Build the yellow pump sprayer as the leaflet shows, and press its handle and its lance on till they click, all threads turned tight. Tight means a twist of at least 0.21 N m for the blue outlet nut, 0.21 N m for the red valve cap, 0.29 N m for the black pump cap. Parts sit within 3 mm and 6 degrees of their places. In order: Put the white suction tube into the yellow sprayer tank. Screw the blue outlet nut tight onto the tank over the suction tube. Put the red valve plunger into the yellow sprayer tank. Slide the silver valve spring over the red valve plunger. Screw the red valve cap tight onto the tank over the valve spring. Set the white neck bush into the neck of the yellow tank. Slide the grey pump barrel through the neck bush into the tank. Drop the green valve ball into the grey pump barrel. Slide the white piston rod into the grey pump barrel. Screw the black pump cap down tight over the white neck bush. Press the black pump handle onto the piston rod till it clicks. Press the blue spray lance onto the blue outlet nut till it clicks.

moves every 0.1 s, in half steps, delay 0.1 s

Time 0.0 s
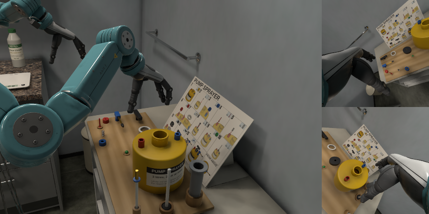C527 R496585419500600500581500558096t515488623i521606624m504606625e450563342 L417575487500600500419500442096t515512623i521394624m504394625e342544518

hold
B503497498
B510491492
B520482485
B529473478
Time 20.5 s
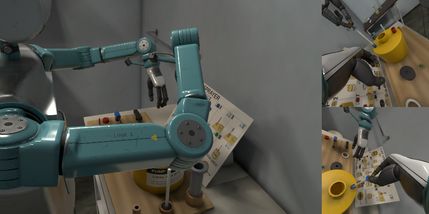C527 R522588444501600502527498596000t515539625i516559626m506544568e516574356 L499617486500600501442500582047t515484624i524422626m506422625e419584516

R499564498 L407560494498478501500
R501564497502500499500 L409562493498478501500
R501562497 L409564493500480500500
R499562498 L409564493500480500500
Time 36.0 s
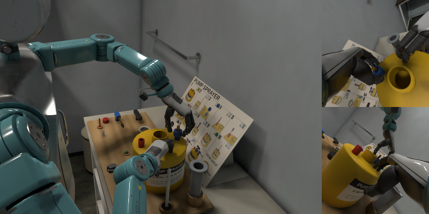C527 R509634416527583548540445573070t515504624i524589625m506590625e487618303 L522622444499600500402499522036t515479624i524428626m507428625e447568503

L504500499499394498500
L504500499502392499500e555502435
L503500501503390501500
L502500499501388502500e557506412
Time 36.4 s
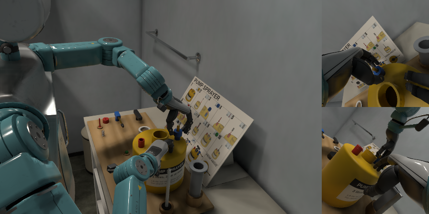C527 R509634416527583548540445573070t515504624i524589625m507590625e487618303 L522622444500600499415500447036t515479624i524428626m507428625e457568493

L499502498501390502500e552486408
L500502500501390502500e543460406
L503500501501390502500e537470403
Rm499486500 L503498501501390502500
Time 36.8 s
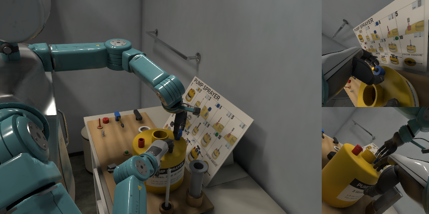C527 R509634416527583548540445573070t515504624i524589625m507590625e487618303 L522622444500600499481499402036t515479624i524428626m507428625e467565474

L501500502501394502500e519508413
L498504501501400502500t500499500i500501500m500501500e516494408
L502500499502424499500t500495500i500506500m500505500
Rm500486499 L504498499501462497500
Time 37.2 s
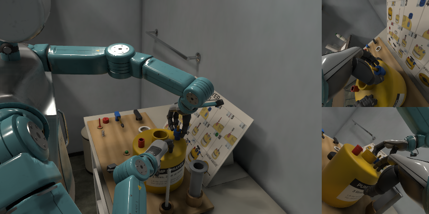C527 R509634416527583548540445573070t515504624i524589625m506590626e487618303 L522622444500600500558500419033t515478624i524429626m507429625e472565451

L502500503500488500500t500495500i500506500m500505500e500494486
L502500503500500500500t500496500i500501500m500500499
L503500501500504500500t500496500m500499500
L502502499500506500500t501493498i499505498m499505498
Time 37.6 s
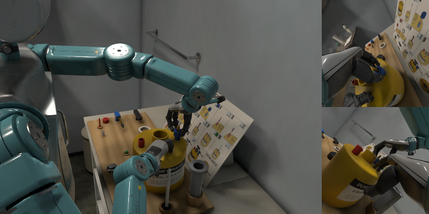C527 R509634416527583548540445573070t515504624i524589625m506589625e487618303 L522622444500600500562500422027t515474625i524433626m507432625e472564449

Rm500486499 L500502500500526500500t501486496i498510497m499510497e501496526
L501502502500562500500t501487496e497498560
L500502500500586500500m500507498e490498579
L502500499500598500500t500485496i499509498m500507498
